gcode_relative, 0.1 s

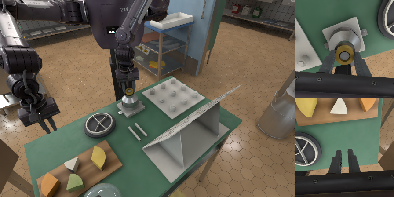R 546 -321 1010, 1 0 -100, 39 -92 1, 13. L 335 13 973, 0 0 -100, -3 -100 0, 40. Base. Camera 1006 -48 1505, -73 18 -67, 24 97 0

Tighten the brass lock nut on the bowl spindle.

T2 G91 G1 X0.0 Y0.0 Z0.0 A0.0 B0.0 C0.0 S54.9
